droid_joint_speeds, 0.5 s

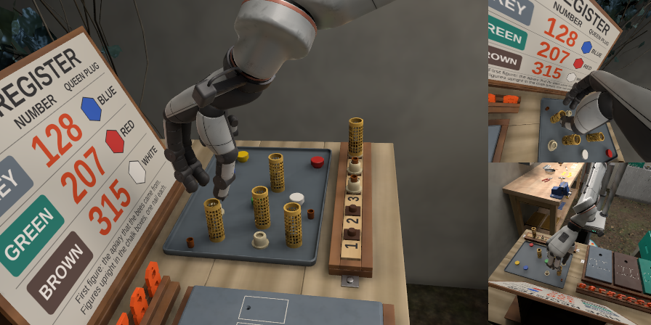R joints -1 18 94 -39 42 34, 735 -31 111, 2 -1 -100, 90 -43 2, 28, tips 21 42 177, 34 91 178, 9 91 178, -14 57 94, -31 55 85. Torso joints 431. Camera 479 542 498, 28 -82 -50, -96 -27 -9

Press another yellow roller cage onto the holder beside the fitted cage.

[0.00, 0.00, 0.01, 0.00, 0.00, 0.00, 0.80, 0.000, 0.000, 0.000, 0.000, 0.000, 0.000, 0.000, 0.000, 0.000, 0.000, 0.000, 0.000, 0.000, 0.000, 0.000, 0.000]
